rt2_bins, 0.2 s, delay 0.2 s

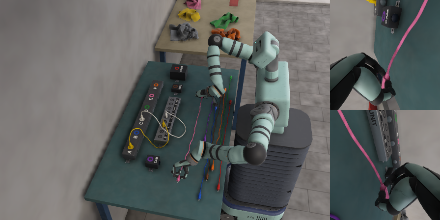R 414 -123 928, 1 -56 -83, 100 -2 3, 3, tips 14 27 90, 15 49 92, 5 37 53. L 435 504 934, 5 58 -81, -100 5 -3, 3, tips 15 -27 90, 15 -49 92, 6 -37 53. Base. Camera 219 1385 2275, 20 -69 -69, -97 -23 -5

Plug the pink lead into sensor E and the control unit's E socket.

0 130 134 128 127 129 128 255 128 128 128 128 128 128 128 128 128 130 134 124 127 129 128 255 128 128 128 128 128 128 128 128 128 129 130 128
